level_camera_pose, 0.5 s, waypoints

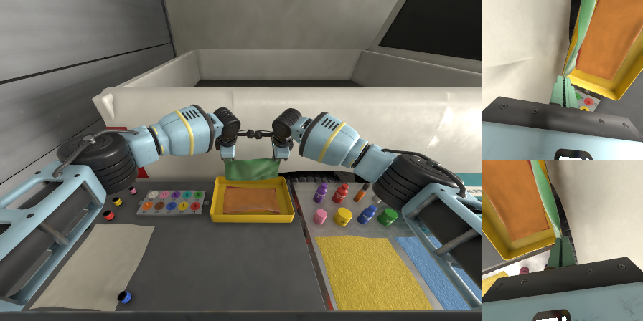R 142 425 522, 0 94 34, -1 -34 94, 2. L -48 423 521, -1 94 34, 0 34 -94, 2. Base. Head 0 40. Camera 636, 0 64 77, 100 0 0
R536606380500594534499466594002 L488606380499594534500534406002 B500500500 E500500

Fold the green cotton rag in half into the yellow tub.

R536606380500594534499466594000 L488606380499594534500534406001
